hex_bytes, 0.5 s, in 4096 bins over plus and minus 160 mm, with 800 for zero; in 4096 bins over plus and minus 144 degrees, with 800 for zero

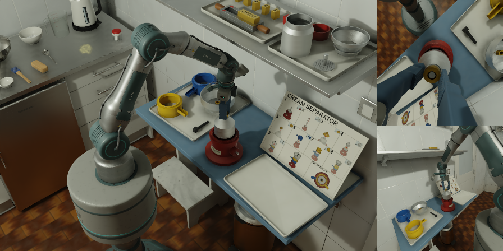R 111 1210 1436, 0 100 1, 32 -1 95, 34. Base. Camera 1449, -3 67 74, 100 4 0

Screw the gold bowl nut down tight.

7DD7F88018027FF85CFFF800800800
